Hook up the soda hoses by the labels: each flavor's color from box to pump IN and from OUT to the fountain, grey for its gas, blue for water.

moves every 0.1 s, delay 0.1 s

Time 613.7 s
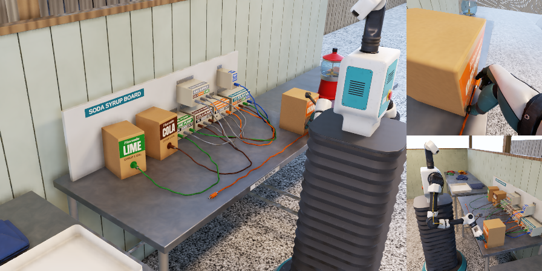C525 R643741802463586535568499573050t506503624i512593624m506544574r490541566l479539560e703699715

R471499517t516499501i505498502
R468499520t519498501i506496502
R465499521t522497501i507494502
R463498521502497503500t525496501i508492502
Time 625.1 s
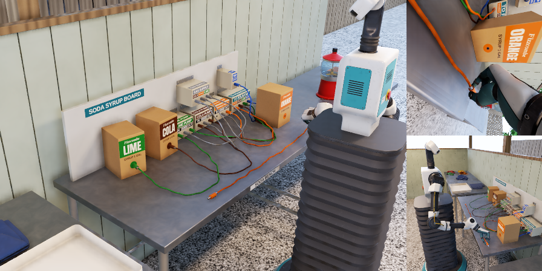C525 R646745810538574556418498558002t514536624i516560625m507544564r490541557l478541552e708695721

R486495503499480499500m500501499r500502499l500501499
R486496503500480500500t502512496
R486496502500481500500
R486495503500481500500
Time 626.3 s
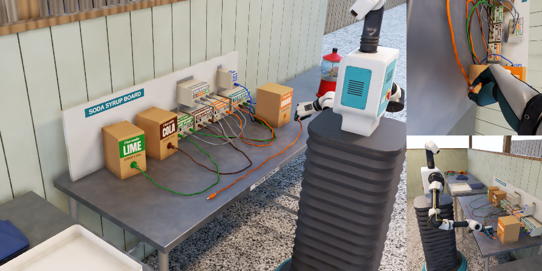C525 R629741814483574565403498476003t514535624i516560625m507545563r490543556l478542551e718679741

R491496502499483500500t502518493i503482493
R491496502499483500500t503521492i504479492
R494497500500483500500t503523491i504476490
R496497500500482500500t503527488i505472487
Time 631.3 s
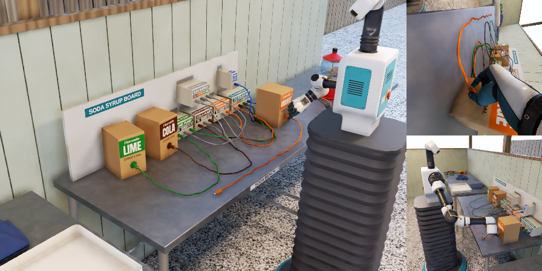C525 R620740820448577537442500419002t515536624i517560625m507545563r490543556l478542551e698676760

R499499499
R499498499
hold
hold
hold
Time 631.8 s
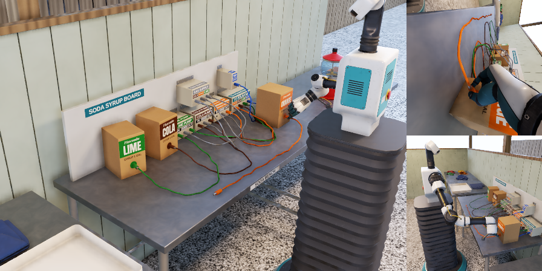C525 R620740820448577537442500419002t514536624i517560625m507545563r490543556l478542551e698676760

Rt501519493i502480492
Rt500506498i500494498
Rt500499500i501501500
Rt500497500i501503500
Rt500497500i501503500
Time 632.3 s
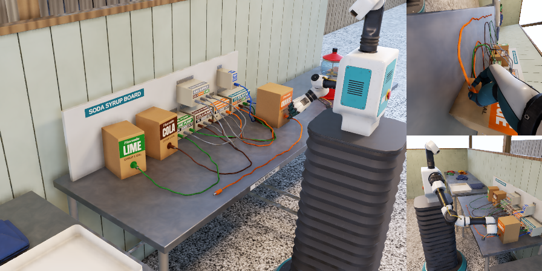C525 R619740820448577537442500419005t515534624i516563625m507545563r490543556l478542551e698676760

R500499499
R501499498
R503500495500502500500t500498500i500499500m500500501r500500501l500500501
R505500492500504500500i499499500m500499505r500500503l500498504
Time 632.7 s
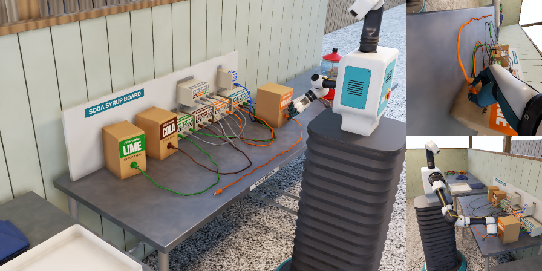C525 R620740819448577538441500419008t514532624i517564625m507545563r490543556l478542551e699676759

R507499491500505500500t501498500m500499506r500499504l500499503
R507498491500504500500m500499505l500500503
R504498494m500500505r500500503l500500502
Ri499500500m500499504r500501503
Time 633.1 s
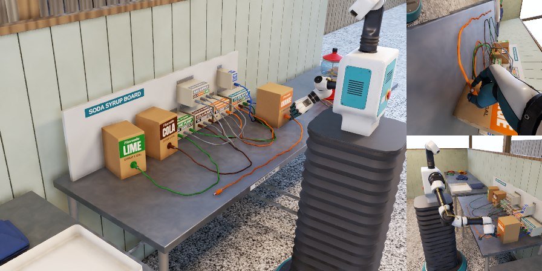C525 R623740816450577540437500422009t515530624i516564625m507544569r490542560l478541555e705674758

Rr500501503l501498504
Rm499500502r500500502
Rt500504500i500495500m499501502r500498504l501499503
hold
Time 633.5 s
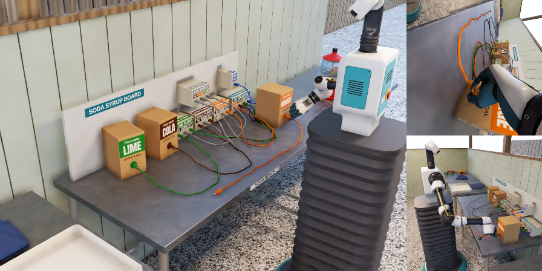C525 R622740816450577540437500422008t515530624i515563625m506543573r490542564l478539559e705673758

Ri501495500
Rt500503500i501495500m500500501
Rt500503500i501495500
Ri500500499
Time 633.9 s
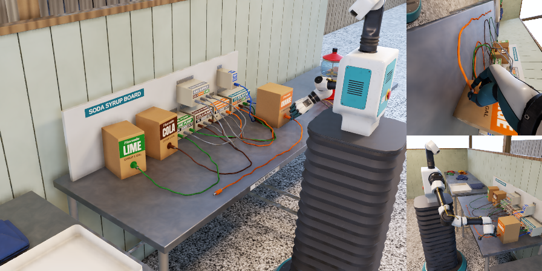C525 R622740816450577540437500422002t515534624i516558626m506544574r490541566l479539559e705674758

R500499499t500503500i500501499
Rt500504500
hold
Rt500501499i500498499
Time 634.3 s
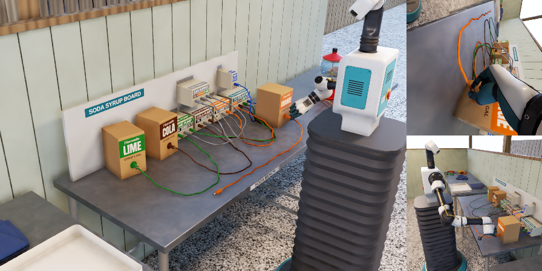C525 R623740816450577540437500422000t515537624i516559625m506544575r490541566l479539559e705674758

Rt501505498i501492498m500500498r500500498l500500499
Rt501511496i502487496m500500497r500500497l501500497
Rt501512496i502487496m500500497
Rt501513496m500500497r500500497
Rm500500497r500500497l500500498
Ri502488495m500500497l500500498
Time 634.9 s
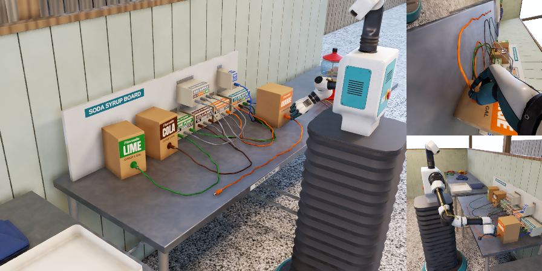C525 R623740816450577540437500422000t515538624i516557625m506544571r490540562l479539556e705674758

Ri502487495m500500497r500500497l500500498
Rt501513495m500500497l500501498
R499497499m500500497r500501497l500501498
R499496499
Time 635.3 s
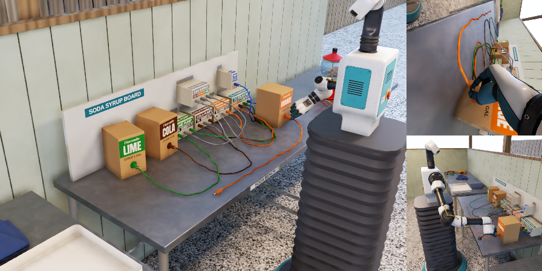C525 R623740816450577540437500422000t515539624i516557625m506544567r490540559l479540554e705674758

R498496501m500500497r500501498l500501498
R496497502
R495497503
R495497503m500501498r499501499l500501499
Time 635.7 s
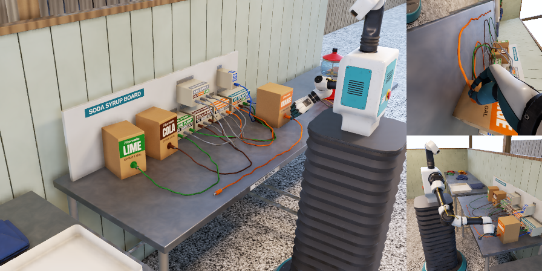C525 R622740817450577540437500422000t516539624i516557625m506544564r490541557l478541551e705674758

R495497503
hold
hold
R496498502
R499499500
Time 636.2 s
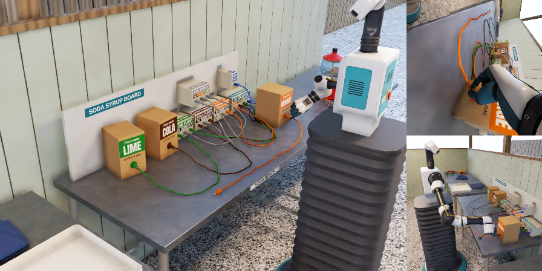C525 R622739817450577540437500422000t517539624i516557625m506545562r490542556l478542551e704674759

R501499497
hold
R497498501
R483497515
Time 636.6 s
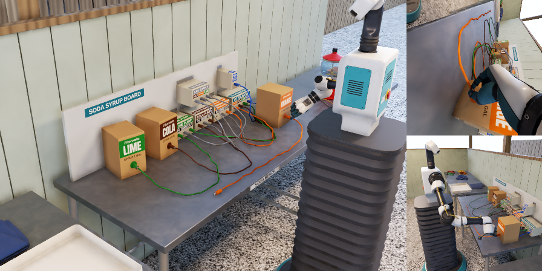C525 R622740817450577540437500422000t516539624i516557625m506545562r490542556l478542551e705673758

R468495527
R468494524t498512496i502488496r500501499
R477498517t497506498i500494498m500499501r500501500l501500501
Rm500499503r500500502l501499502
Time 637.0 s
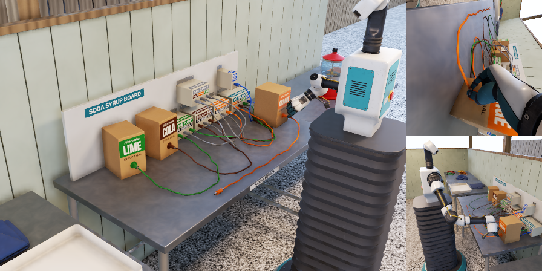C525 R617739821451578539438500422000t520537624i518556624m506545563r490543556l478542551e693678760

hold
R487498508m500499504r500499503l500499503
hold
hold
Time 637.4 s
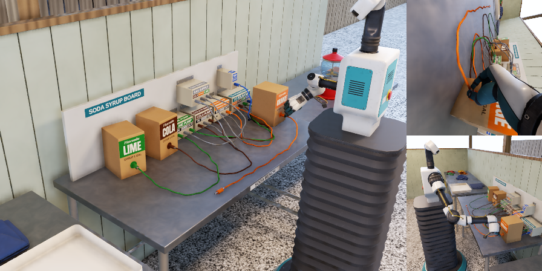C525 R615739823451578539437500422000t519537624i517556624m506544567r490542559l478541554e691678760

hold
hold
hold
hold
R504498496t497507498i500495499m500500501r500500501
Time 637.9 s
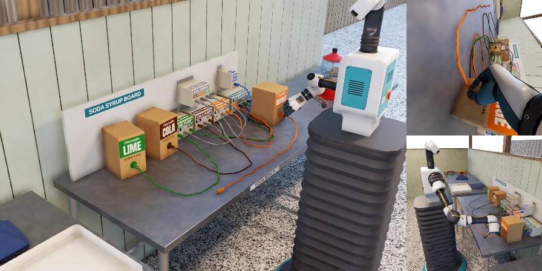C525 R614739824451577540437500422000t518537624i517556624m506543567r490542560l478541554e691678760

R511498490t497504499i500498500m500500502r500500502l501500501
R510500491t498497500i499504500m500500505r500498503l500500502
R505499495t500490501i499509501m500500505r500499504l501498504
R503494497t501489501i499509501m500500505r500498504
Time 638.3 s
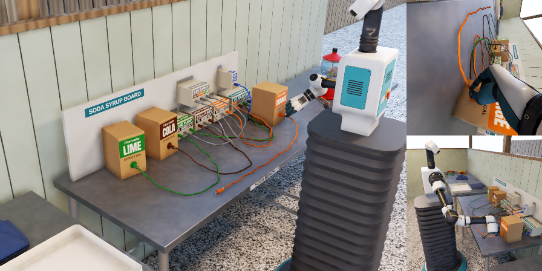C525 R617739821450577540437500422000t514537624i516557625m506543571r490541562l478541556e698676759

R503489496t500493501r500500502l501499503
R506484493r500500502
R509480489
R511476477
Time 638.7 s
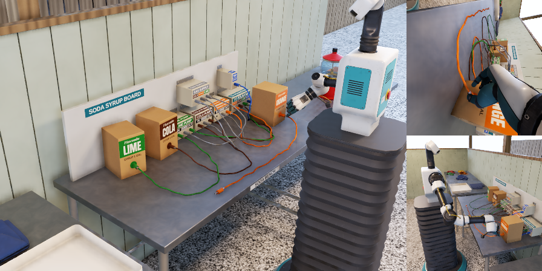C525 R620734819450577541437500422011t515528625i515565626m506543575r490540566l479539559e706670761

R510475462500498500500t500501500
R500480453500491501500
R487486452499485501500
R477492454499482501500
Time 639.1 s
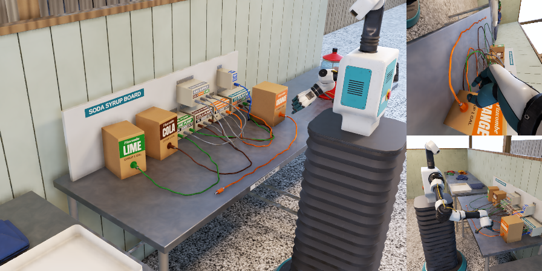C525 R622726803447576536443500418010t515529625i515565626m506543575r490540566l479539559e717655763

R471495458500482501500
R469497459500481501500
R468498459499481501500
R468498459499482501500
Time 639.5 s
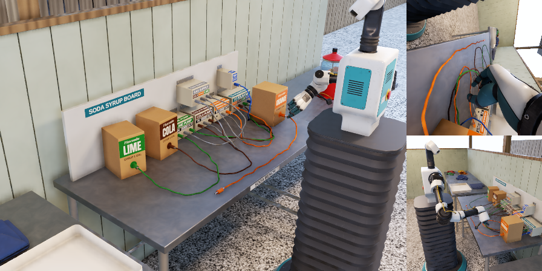C525 R610724785438576520468499405010t515529625i515565626m506543575r490540566l479539559e709673756

R468498458500482501500
R469498459500482501500
R470497462499483501500
R481498476499489501500
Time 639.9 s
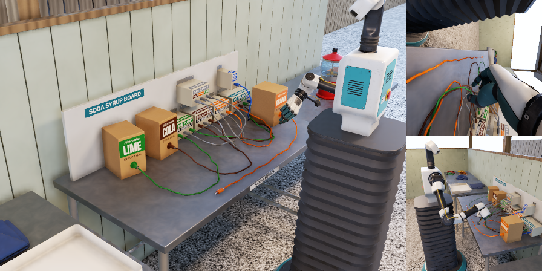C525 R596724767433574502494498400010t515529625i515565626m506543575r490540566l479539559e690691746

R494499491500496500500
hold
hold
hold
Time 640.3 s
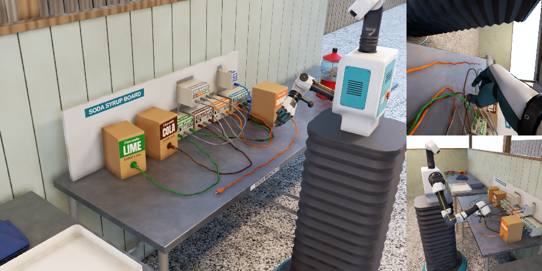C525 R593723763433574498501498400010t515529625i515565626m506543575r490540566l479539560e687692745

hold
B500500503
B500502510
B500503521
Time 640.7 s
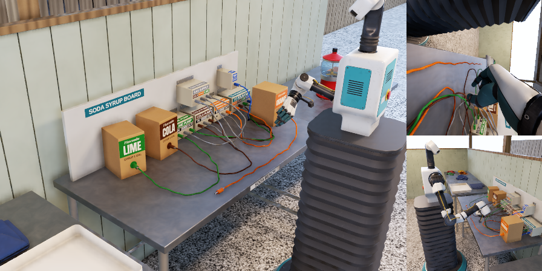C525 R593723763433574498501498400010t515529625i515565626m506543575r490540566l479539560e687692745

B500505532
B500506542
B499508552
B499509560
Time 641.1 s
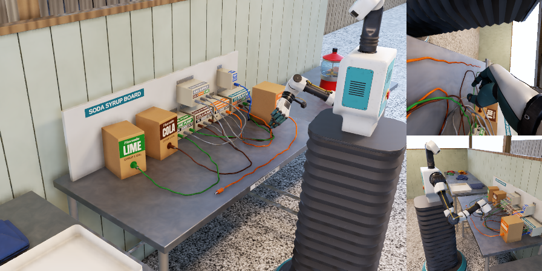C525 R583723756433574492510497401010t515529625i515565626m506543575r490540566l479539560e678692746

B499510566
B499511571
B499511575
B499511578
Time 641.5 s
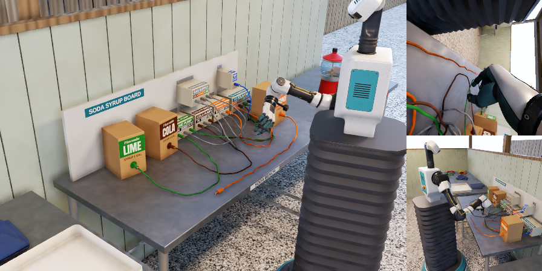C525 R561723734437574477532497405010t515529625i515565626m506543575r490540566l479539560e654692746

B499512578
B499512578
R500498498 B499511574
B499510570
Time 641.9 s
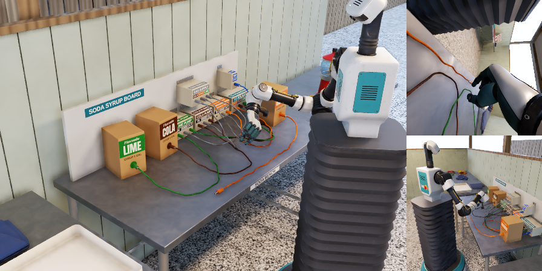C525 R546724710443574464551497414010t515529625i515565626m506543575r490540566l479539560e637692742

B500509563
B500509558
B499507548
B499506539
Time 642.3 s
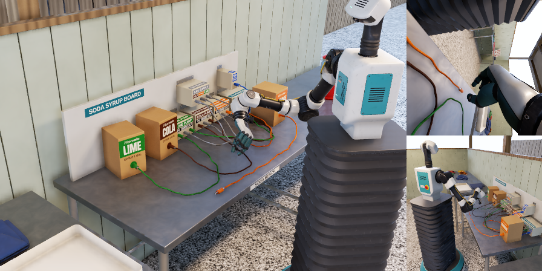C525 R537723685451574454567497426010t515529625i515565626m506543575r490540566l479539560e619692735

B500504529
B500503519
hold
hold
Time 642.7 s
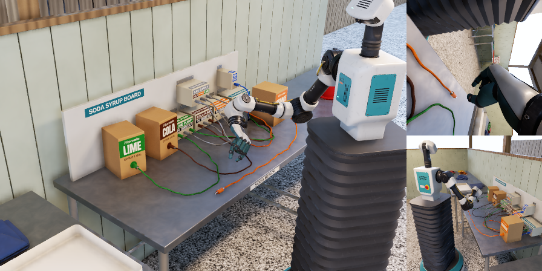C525 R534723673456574449574498432010t515529625i515565626m506543575r490540566l479539560e611692730

hold
R491511484 B500500501
R482523469
R478527465
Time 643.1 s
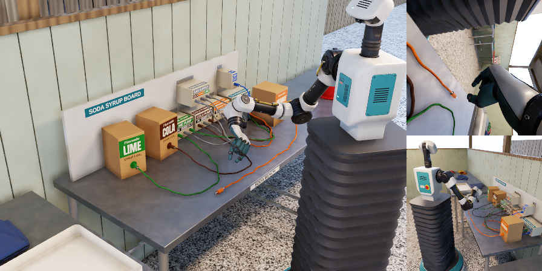C525 R532727669456574449574497433010t515529625i515565626m506543575r490540566l479539560e608697719

R480525472
R484521480
R488517486
R491512490
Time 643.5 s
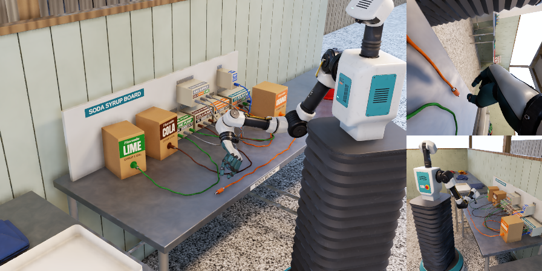C525 R524736659456574449574497433010t515529625i515565626m506543575r490540566l479539560e603699706

R493508492
R496503495
hold
R501499499
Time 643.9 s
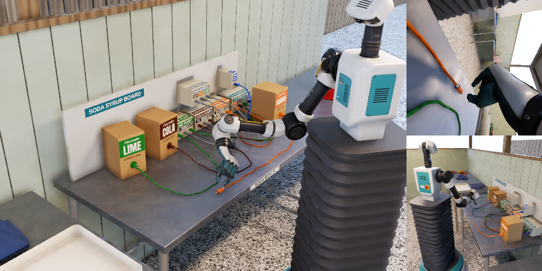C525 R520741655456574449574497433010t515529625i515565626m506543575r490540566l479539560e600698701

hold
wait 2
R501498500
R502498500
hold
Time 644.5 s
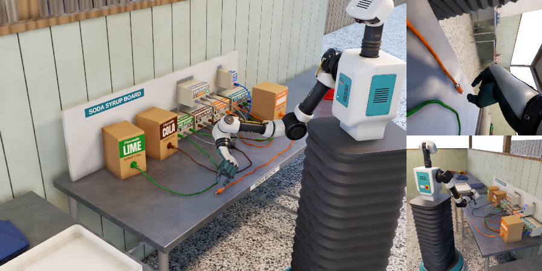C525 R521741656456574449574497432010t515529625i515565626m506543575r490540566l479539560e600699701

hold
hold
R501507500t500501500i500499500
R501515500500499500500
R501517499
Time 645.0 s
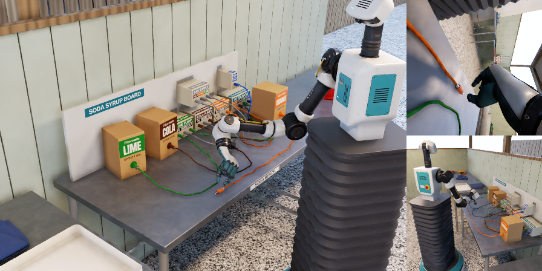C525 R521743656456574449574497433009t515529625i515564626m506543575r490540566l479539560e600699700

R500513499
R501510499
R501507499
R501505499
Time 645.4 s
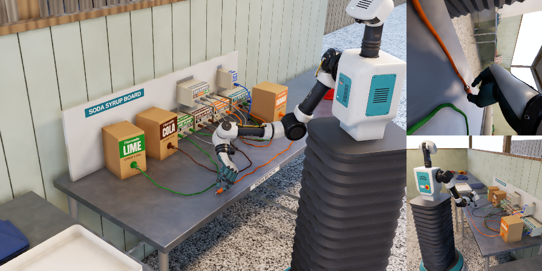C525 R521749656457574449574497433009t515530625i515564626m506543575r490540566l479539560e599698699

R500503500
R500503500
R501502499
R501501499
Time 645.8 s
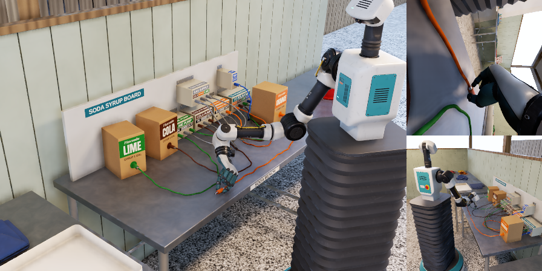C525 R521751656457574449574497433009t515530625i515564626m506543575r490540566l479539560e598698699

hold
Rt502500500
hold
Rt502506500i500494500
hold
Rt502506500i501494500
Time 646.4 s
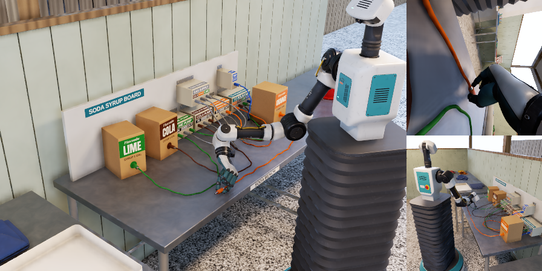C525 R521751656456574449574497433006t514532625i515562626m506543575r490540566l479539560e598698699

Rt501503499
Rt502513495i502486495m500500498r500500498l500500499
Rt503524491i504476490m500500497r500500497l500500497
Rt504530487i506469485m500500497
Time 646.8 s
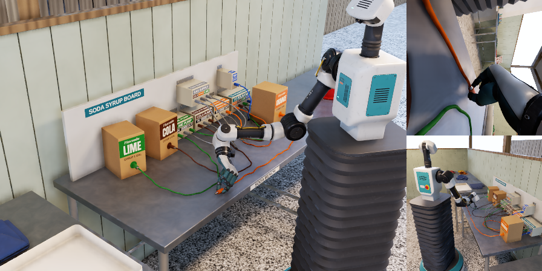C525 R521751656456574448574497433002t514534624i515560626m506543574r490540565l479539559e598698699

Rm500500497r500500497l501501497
Rt505528488m500500497r500500497l501501498
Rt507528488m500500497l501501498
Rm500500497r500500497l500500498
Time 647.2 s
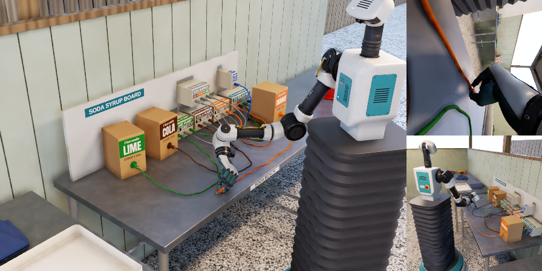C525 R521751656457574448574497433001t512536624i516560626m507544570r490540562l479540555e598698699

R501497501
R501482506m500500497r500501497l500500498
R501464512501502500500t506525489i505473487m500500497r500501497l500501498
R502459521502505500500t505517494i503480492m500500497l500501498
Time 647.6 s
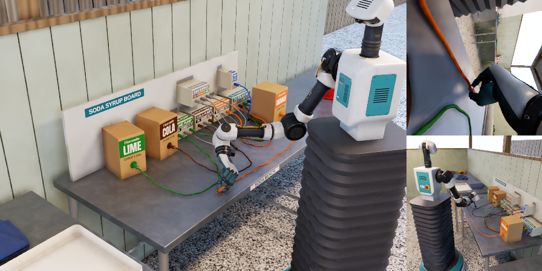C525 R521747658456574449574497433001t513535624i516559626m507544566r490540559l479540553e600698703

R504461529502508501500t506519493i504479491m500500497r500501498
R504465534502510501500t505523491i504477490m500501498l500501499
R504468535502510500500t505526490i503474488r500501499
R504469535502510500500t506528488i500472486m500501499r499502499
